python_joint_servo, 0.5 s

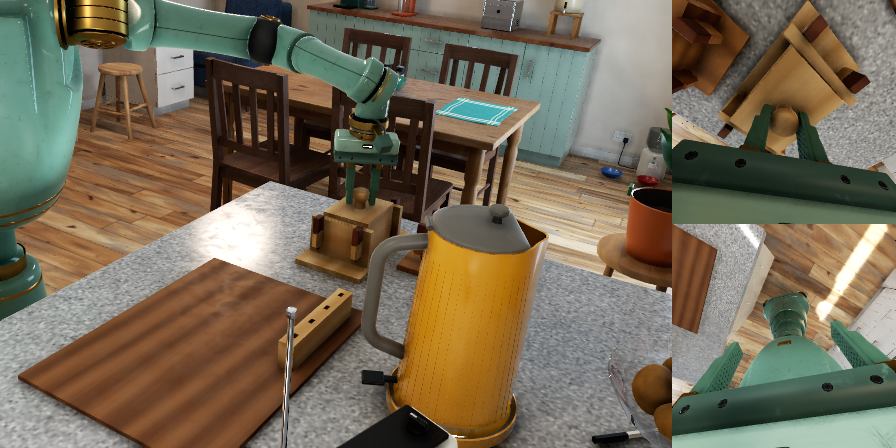R joints 136 19 -91 94 -92 124 -145, 345 -44 447, 0 0 -100, 0 -100 0, 110. L joints 117 111 -115 83 115 -105 -3, 213 695 109, -1 0 -100, -18 -98 0, 31. Torso joints 425. Base. Camera 1275 375 568, -88 23 -42, 22 97 8
right.servo_j([2.367, 0.331, -1.581, 1.643, -1.602, 2.157, -2.522])
right.gripper.move(0.110)
left.servo_j([2.039, 1.929, -2.005, 1.443, 2.008, -1.831, -0.051])
left.gripper.move(0.031)
torso.move(0.425)
base.move(0.000, 0.000, 0.000)

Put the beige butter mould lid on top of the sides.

left.servo_j([2.039, 1.927, -2.007, 1.440, 2.008, -1.829, -0.053])
left.gripper.move(0.060)
